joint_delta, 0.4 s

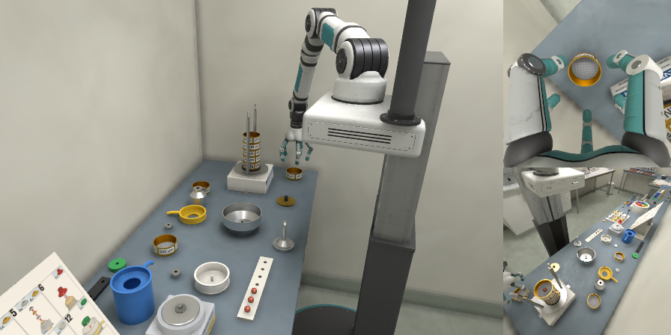R joints 58 70 84 0 26 -67, 357 -474 113, 0 0 -100, 99 15 0, 102, tips 0 -59 147, 56 -18 147, 34 48 147, -35 48 147, -56 -18 147. Torso joints 918. Base. Camera -40 1046 749, 34 -85 -41, -92 -38 1

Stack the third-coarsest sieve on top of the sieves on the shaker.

R503545462498491499501t500500500i500500500m500500500r500500500l500500500 B500500500
